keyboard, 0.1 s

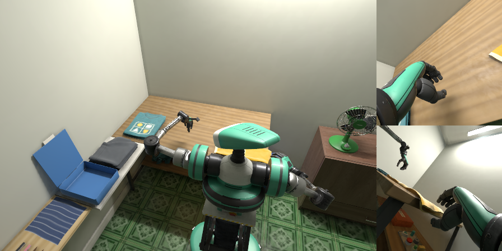R 600 1235 1146, -55 45 70, -28 -89 35, 46, tips 15 16 124, 21 77 126, 4 77 125, -12 78 122, -28 80 109. L -19 1089 1355, 0 100 0, -28 0 -96, 28, tips 15 -25 124, 21 -68 125, 4 -68 125, -12 -69 122, -28 -71 109. Base. Camera 1238, -2 61 79, 100 3 0

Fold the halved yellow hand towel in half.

R> a1 r1 w3
